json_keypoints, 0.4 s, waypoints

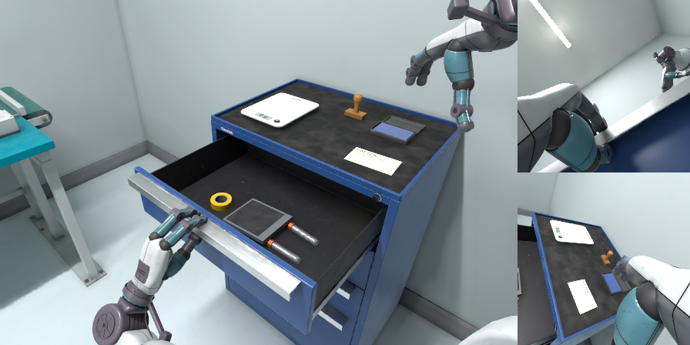R 657 24 1068, 0 0 -100, 100 -3 0, 119, tips 21 -41 134, 30 158 133, 6 158 134. L 648 477 805, 71 -70 9, 7 -7 -100, 9, tips 21 -48 152, 30 -77 154, 6 -78 154. Camera 88 378 1327, 82 -5 -57, -6 -100 0
{"right": {"points": [657.1, 23.8, 1188.4, 587.5, 26.1, 1068.5, 726.5, 22.4, 1068.3], "thumb": [20.9, -40.8, 134.1], "index": [29.9, 157.8, 132.7], "middle": [5.5, 158.4, 133.9]}, "left": {"points": [563.0, 560.7, 794.1, 649.2, 476.1, 791.2, 647.3, 478.0, 819.7], "thumb": [21.3, -48.4, 151.7], "index": [30.0, -77.2, 153.9], "middle": [6.1, -77.8, 153.8]}}

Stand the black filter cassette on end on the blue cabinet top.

{"right": {"points": [684.7, 106.6, 1170.7, 617.6, 120.9, 1050.2, 753.9, 93.9, 1051.2], "thumb": [21.0, -33.0, 140.4], "index": [29.9, 146.5, 142.8], "middle": [5.5, 146.7, 144.0]}, "left": {"points": [563.8, 559.5, 794.9, 649.7, 475.1, 795.1, 648.5, 476.3, 815.0], "thumb": [24.3, -66.7, 144.6], "index": [29.6, -64.1, 149.7], "middle": [6.5, -69.6, 150.6]}}
